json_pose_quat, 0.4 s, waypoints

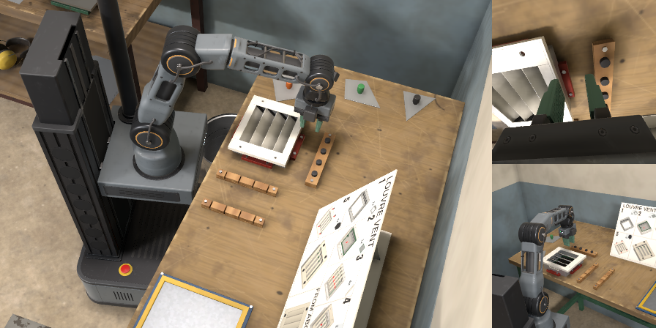R 503 8 83, -1 0 -100, 97 -26 -1, 32. Base. Camera 433 -1068 1386, -6 57 -82, 99 11 1
{"arm": {"position": [0.503, 0.008, 0.083], "rotation": [0.005, -0.794, -0.608, 0.004], "gripper": 0.032}, "base": [0.000, 0.000, 0.000]}

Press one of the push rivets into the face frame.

{"arm": {"position": [0.553, -0.005, 0.054], "rotation": [0.002, -0.794, -0.608, 0.001]}}
